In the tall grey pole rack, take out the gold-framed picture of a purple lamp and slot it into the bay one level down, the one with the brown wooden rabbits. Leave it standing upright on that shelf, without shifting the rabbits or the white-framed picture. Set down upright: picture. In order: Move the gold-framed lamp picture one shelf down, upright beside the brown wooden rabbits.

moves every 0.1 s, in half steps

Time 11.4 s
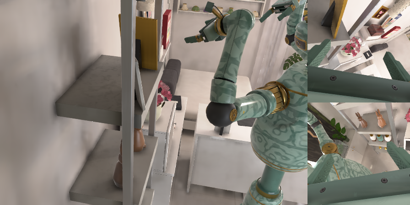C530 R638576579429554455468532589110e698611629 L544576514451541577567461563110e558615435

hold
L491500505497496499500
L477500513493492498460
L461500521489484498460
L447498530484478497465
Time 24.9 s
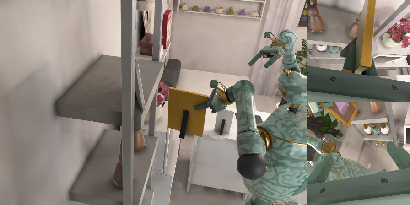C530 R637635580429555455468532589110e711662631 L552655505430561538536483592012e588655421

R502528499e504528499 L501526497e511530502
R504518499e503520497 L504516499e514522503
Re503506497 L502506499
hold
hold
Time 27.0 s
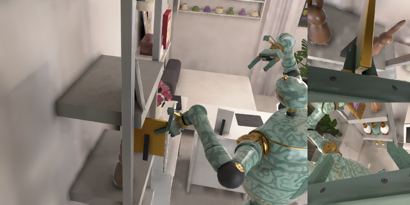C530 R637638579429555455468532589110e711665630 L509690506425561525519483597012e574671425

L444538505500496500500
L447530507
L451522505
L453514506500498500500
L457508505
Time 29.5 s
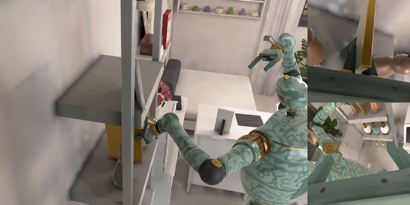C530 R638638579429555455468532589110e711666630 L484703509424561523517483597012e560677433

hold
hold
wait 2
L501500502500500500540
L501500502500500500540
L500500500500500500539
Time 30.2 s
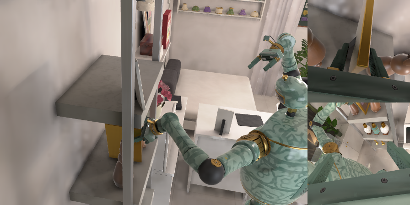C530 R638638579429555455468532589110e711666630 L484703510424561523517483597052e560677434

hold
hold
hold
L506494498
L521482494
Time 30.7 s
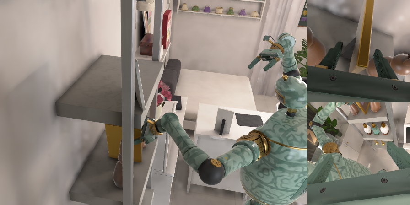C530 R637638579429555455468532589110e711666630 L484703510424561523517483597064e560677433

L540468487
L561454480
L575444477
L581440477
L577442478
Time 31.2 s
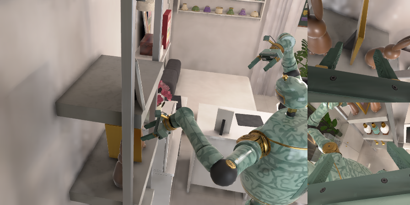C530 R638638579429555455468532589110e711666630 L500691505424560523517484597064e570671427

L563450481
L548462485
L525480493
L508494497
hold
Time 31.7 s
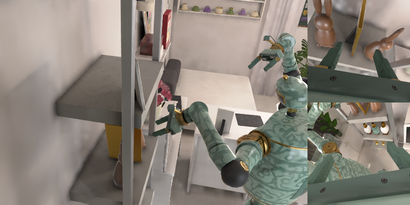C530 R638638579429555455468532589110e711666630 L510683502424561523517484597064e577668424

hold
hold
hold
hold
hold
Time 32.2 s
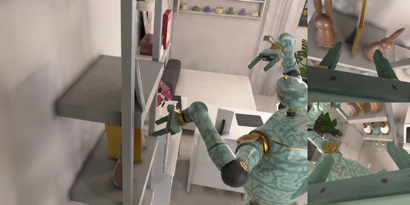C530 R638638579429555455468532589110e711666630 L510683502424561523517484597064e577668423

hold
hold
hold
hold
hold
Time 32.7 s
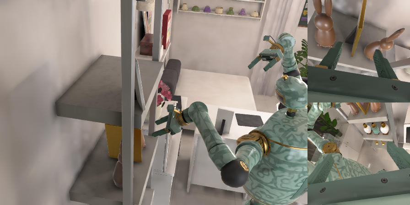C530 R638638579429555455468532589110e711666630 L510683502424561523517484597064e577668423

done
